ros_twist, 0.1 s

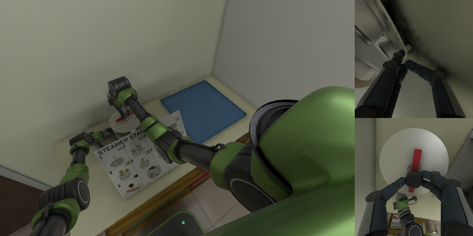R 735 -88 180, 0 0 -100, -92 -38 0, 30, tips 0 -24 145, 12 22 146, -12 22 146. L 782 22 22, 41 -77 -48, 32 62 -72, 0, tips 0 -9 135, 12 -28 158, -12 -12 156. Base. Head -33 51. Camera 97 -40 838, 52 -34 -78, -54 -84 0

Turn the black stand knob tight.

right_twist: {linear: {x: -0.003, y: 0.005, z: 0.004}, angular: {x: -0.01, y: 0.01, z: 1.38}}
right_gripper: {position: 0.034}
right_thumb: {thumb_x: 0.000, thumb_y: -0.016, thumb_z: 0.001}
right_index: {index_x: 0.000, index_y: 0.015, index_z: 0.001}
right_middle: {middle_x: 0.000, middle_y: 0.015, middle_z: 0.000}
left_twist: {linear: {x: 0.000, y: 0.000, z: 0.000}, angular: {x: 0.00, y: 0.00, z: 0.00}}
left_gripper: {position: 0.000}
left_thumb: {thumb_x: 0.000, thumb_y: 0.000, thumb_z: 0.000}
left_index: {index_x: 0.000, index_y: 0.000, index_z: 0.000}
left_middle: {middle_x: 0.000, middle_y: 0.000, middle_z: 0.000}
cmd_vel: {linear: {x: 0.000, y: 0.000}, angular: {z: 0.00}}
head: {pan: 0.00, tilt: 0.00}
